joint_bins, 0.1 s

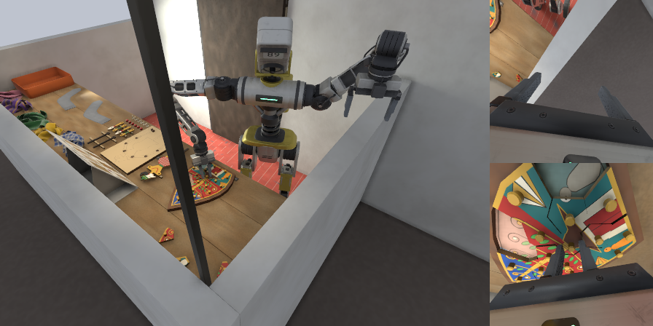R joints 75 87 -126 136 -143 42 -148, 253 -282 40, 24 18 -95, -60 80 0, 28. L joints -13 138 35 80 136 -108 19, 377 339 539, 0 0 -100, 0 100 0, 110. Torso joints 470. Base. Camera 1148 121 960, -73 -16 -66, -21 98 -1

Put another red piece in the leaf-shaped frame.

129 131 129 130 131 130 125 66 128 128 128 128 128 128 128 255 128 128 128 128
